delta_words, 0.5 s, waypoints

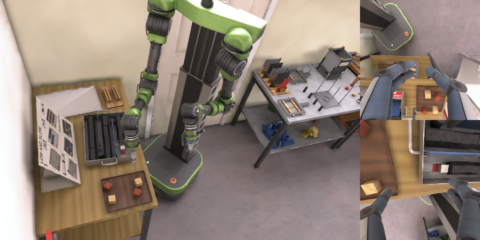R -67 1365 888, -7 99 15, -35 -16 92, 115, tips 0 -67 146, 12 65 146, -12 65 147. L 238 1283 905, 0 100 0, 26 0 -96, 21, tips 0 20 146, 12 -18 146, -12 -19 147. Base. Camera 1484, 12 76 64, 99 -16 0

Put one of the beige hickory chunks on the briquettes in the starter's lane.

R right 60 down 27 near 117 tipnear 8 ccw 6 tipright 4 open 1t500500500i500500501m500500500 L right 0 close 1i500500500m500500500 B500500500
